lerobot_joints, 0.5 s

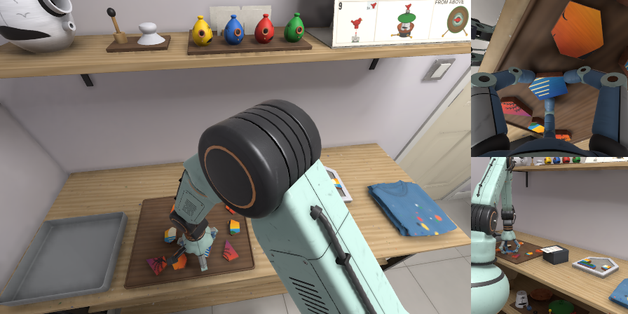R joints -39 35 116 -13 24 40, 317 279 12, 0 0 -100, 98 18 0, 49, tips 0 -33 134, 28 16 133, -28 16 133. Torso joints 266. Base. Head -8 45. Camera 54 199 717, 70 -10 -71, -14 -99 0
{"j1.pos": -38.6, "j2.pos": 34.6, "j3.pos": 115.9, "j4.pos": -12.9, "j5.pos": 23.6, "j6.pos": 39.8, "grip.pos": 35, "thumb_x.pos": 0.0, "thumb_y.pos": -32.9, "thumb_z.pos": 133.7, "index_x.pos": 27.9, "index_y.pos": 16.4, "index_z.pos": 133.1, "middle_x.pos": -27.9, "middle_y.pos": 16.5, "middle_z.pos": 133.1, "t1.pos": 265.8, "forward.pos": 0.0, "left.pos": 0.0, "turn_left.pos": 0.0, "pan.pos": -8.0, "tilt.pos": 45.0}

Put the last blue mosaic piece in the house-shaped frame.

{"j1.pos": -38.6, "j2.pos": 34.6, "j3.pos": 115.9, "j4.pos": -12.9, "j5.pos": 23.6, "j6.pos": 39.8, "grip.pos": 22, "thumb_x.pos": 0.0, "thumb_y.pos": -29.2, "thumb_z.pos": 133.4, "index_x.pos": 21.8, "index_y.pos": 12.6, "index_z.pos": 130.3, "middle_x.pos": -21.5, "middle_y.pos": 12.6, "middle_z.pos": 130.3, "t1.pos": 265.8, "forward.pos": -0.1, "left.pos": 0.0, "turn_left.pos": 0.0, "pan.pos": -8.0, "tilt.pos": 45.0}
